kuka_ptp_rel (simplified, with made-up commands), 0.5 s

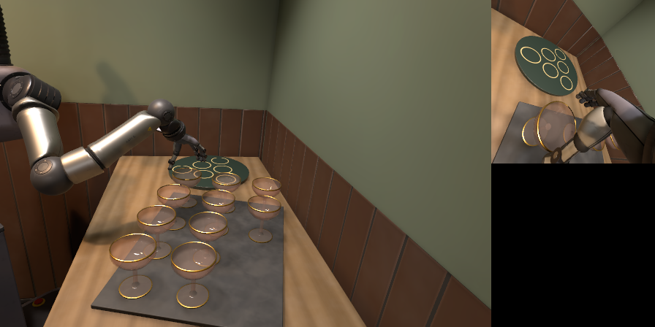R joints 145 128 64 113 -106 -83 -11, 334 -476 147, 0 0 -100, 100 -3 0, 81, tips 13 -19 98, 18 98 99, 3 98 101, -11 99 97. Torso joints 827. Base. Camera -300 -1131 525, 77 52 -37, 59 -80 8

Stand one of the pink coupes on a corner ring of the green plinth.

PTP_REL {A1 -0.19, A2 3.45, A3 -4.96, A4 -1.13, A5 -2.63, A6 4.82, A7 -2.64}
SET_thumb({thumb_x 0.1, thumb_y 3.2, thumb_z 2.1})
SET_index({index_x 0.0, index_y -7.0, index_z 4.5})
SET_middle({middle_x 0.0, middle_y -8.7, middle_z 4.2})
SET_ring({ring_x 0.1, ring_y -8.9, ring_z 5.6})
SET_torso({t1 0.9})
